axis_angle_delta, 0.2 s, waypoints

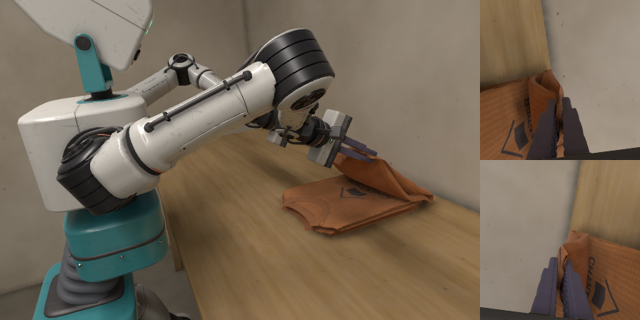R 666 -115 992, 87 0 -50, -50 0 -87, 8. L 666 103 993, 87 0 -49, 49 0 87, 8. Base. Camera 91 -731 1284, 32 89 -32, 92 -37 -10

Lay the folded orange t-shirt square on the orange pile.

right position: -1.2 0.1 -1.0; rotation: -0.76 0.63 0.16 0.3; gripper: 0.5
left position: -1.3 0.0 -1.1; rotation: -0.38 0.92 -0.07 0.5; gripper: 0.5
